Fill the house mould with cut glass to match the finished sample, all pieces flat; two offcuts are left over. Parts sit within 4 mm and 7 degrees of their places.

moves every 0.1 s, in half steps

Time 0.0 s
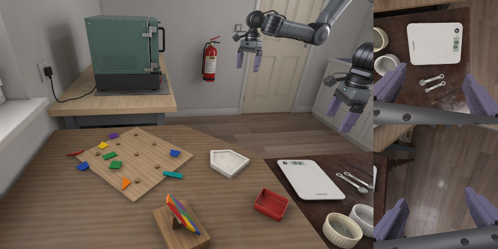C529 R576569512498600492445506583094e662528540 L629584410496600506516495599094e717539429

hold
B501499502
B505496506
B509492512
B514488518
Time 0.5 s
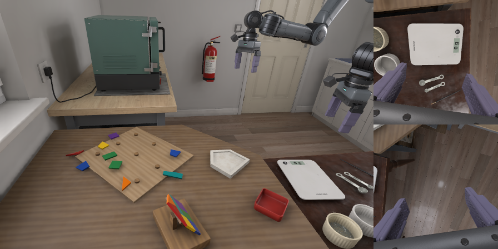C529 R573569510499600492443506582094e659528541 L628584409496600506513495599094e716539431

B518484523
B523481529
B527478535
B531475540
B535471544
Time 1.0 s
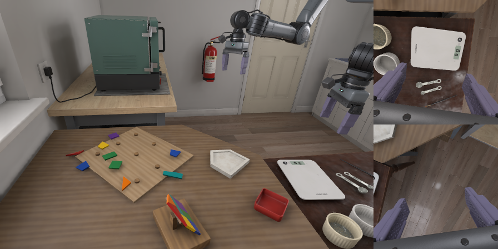C529 R556569500500600492432506574094e639528541 L624584407495600505500495600094e708539439

B539468549
B542466553
B545465557
B548463560
B551461563
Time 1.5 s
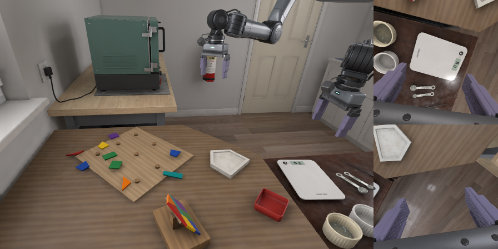C529 R530569478501600492418506557094e603528537 L616584402494600504478495598094e692539451

B553459566
B554458568
B555457569
B556457570
B557456571
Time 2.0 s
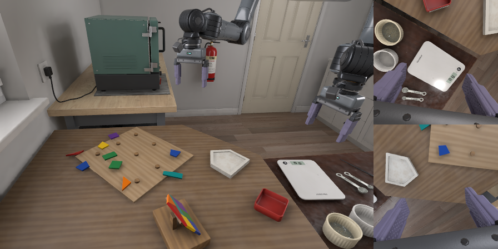C529 R505569444503600493406506533094e561528520 L609584393493600502453495588094e670539461

B557456571
B556456570
B556457569
B555458568
B553459567
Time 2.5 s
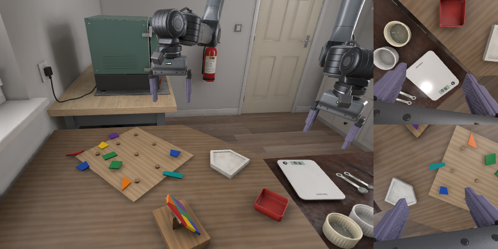C529 R491568404505600494400506507094e524528492 L604584383493600500431495573094e645539465

B551461564
B549462561
B546464557
B542466554
B539468550
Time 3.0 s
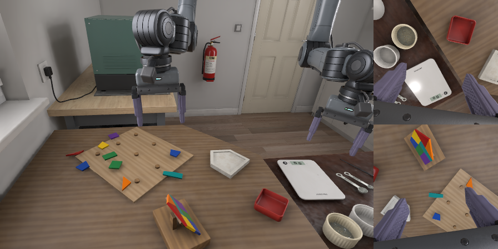C529 R488569369506600495401506484094e500528462 L603584374493600499417495555094e623539462

B536471546
B532474541
B528477536
B523480530
B519484525
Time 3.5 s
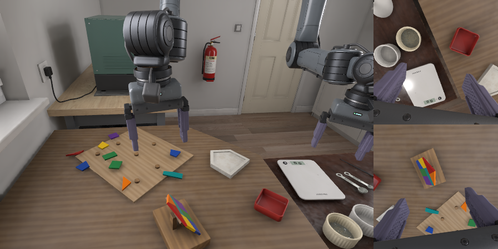C529 R489568349507600496404506472094e488528439 L603584369493600498410495544094e610539458

B515488519
B511491513
B506495507
hold
hold
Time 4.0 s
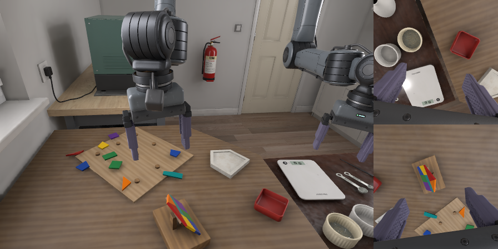C529 R491569342507600497406506467094e485528432 L603584367493600497408495540094e606539457

hold
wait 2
E499500
E486508
E459524
E431541
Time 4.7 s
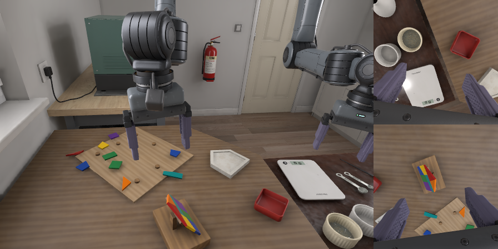C529 R491569342507600497406506467094e485528432 L603584367493600497408495540094e606539457

E415551
E420548
E445533
hold
hold
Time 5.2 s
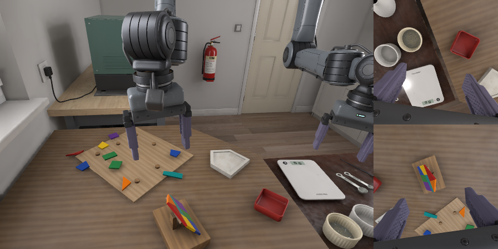C529 R491569342507600497406506467094e485528432 L603584367493600497408495540094e606539457

hold
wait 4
R499500498500498500500
R494500499497494502500
R489498495494490506500
R483500492494482509500
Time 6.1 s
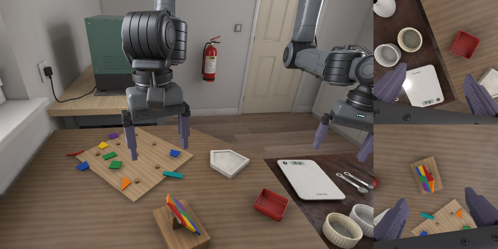C529 R490568341506600495407504464094e484528432 L603584367493600497408495540094e606539457

R476498489492474513500
R472496487489470517500
R471496486486462519500
R467494483486454522500
R467492483486450526500
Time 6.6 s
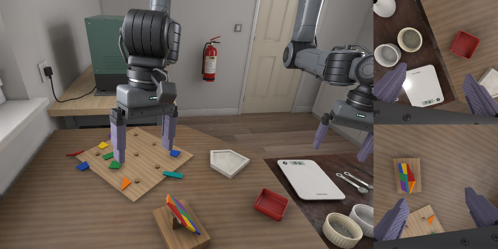C529 R483568338494599485422486439094e477530435 L603584367493600497408495540094e606539457

R468490481487444530500
R471490481487436535500
R473488482489430538500
R479488483492424542500e454500518
R486488486493420543500
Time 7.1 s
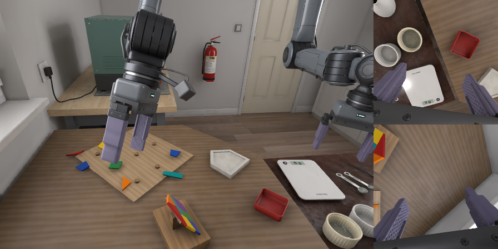C529 R474565333477591465479460411094e465530439 L603584367493600497408495540094e606539457

R496490491496416548500
R499494496497412553500e441492527
R504496499499408553500
R508498504502406557500e441486527
R501494504502408561500e439480524
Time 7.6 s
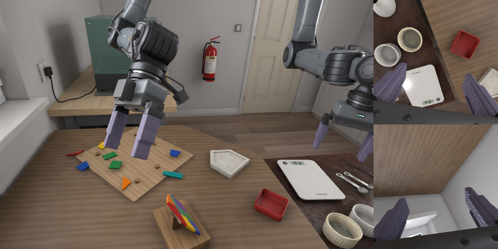C529 R474562331477576439577475441094e448527447 L603584367493600497408495540094e606539457

R494492506503410563500e441476523
R484486506503410563500e440472521
R474478505503412565500e440468518
R467474505504414567500e442464517
R467474508504416567500e443460516
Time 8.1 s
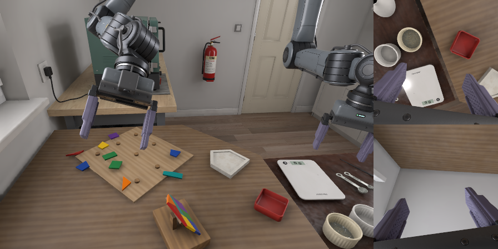C529 R469558333491568427591535521094e431519452 L603584367493600497408495540094e606539457

R467476515502416568500e443456516
R467478522503416570500e446452517
R468480528504418567500e451450516
R468484535505418566500e453450517
R468488543506418563500e456450517
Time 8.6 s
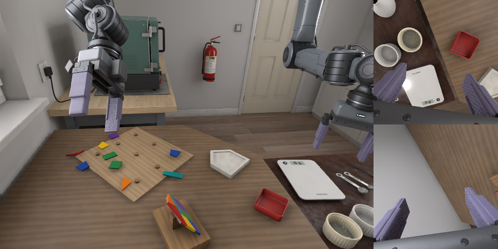C529 R460552340505569428513571569094e417505457 L603584367493600497408495540094e606539457

R467488548507420560500e459448518
R468488553509422557500e463448517
R466490557509424554500e466446518
R463490560509428549500e469446518
R463492563510430544500e474448515
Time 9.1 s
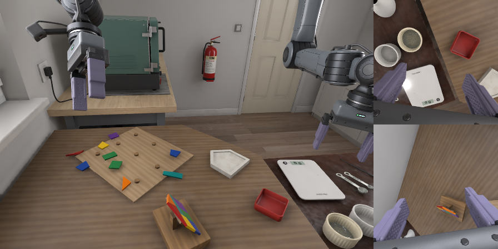C529 R451549355514580442429549551094e406490463 L603584367493600497408495540094e606539457

R465492564512432540500e477450515
R464488562513438537500e480452513
R464488562512442533500e483456514
R466488561513444527500e486458514
R468488560514450524500e487458513
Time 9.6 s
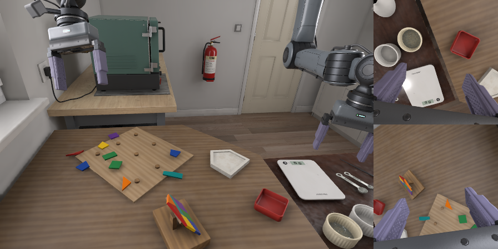C529 R441546373514591461401516502094e401477467 L603584367493600497408495540094e606539457

R469486554513454520500e491464511
R473488549514460517500e492472510
R476486543510466515500e494474509
R478488539511470512500
R482490534509474511500
